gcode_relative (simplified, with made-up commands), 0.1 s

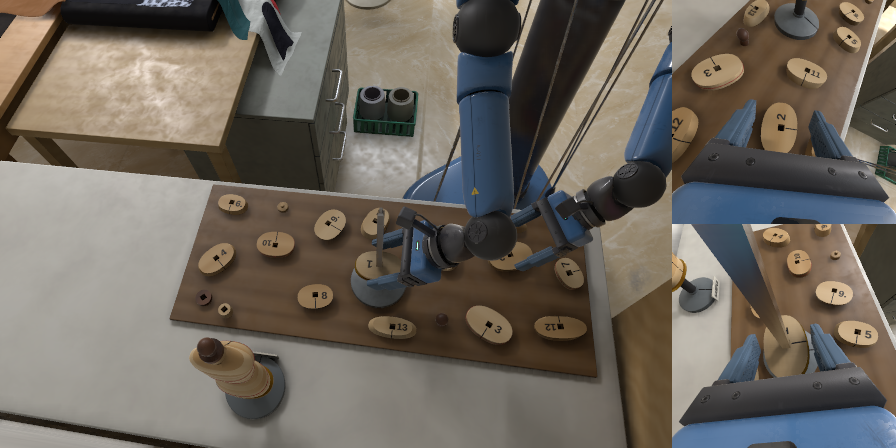R 618 -107 100, 27 -68 -68, -93 -37 0, 70. L 447 94 68, 48 -55 -68, -75 -66 0, 74. Base. Camera 931 46 891, -38 -29 -88, -51 86 -6

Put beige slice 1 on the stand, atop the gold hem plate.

T1 G91 G1 X0.0 Y0.0 Z0.0 A0.0 B0.0 C0.0 S72.6
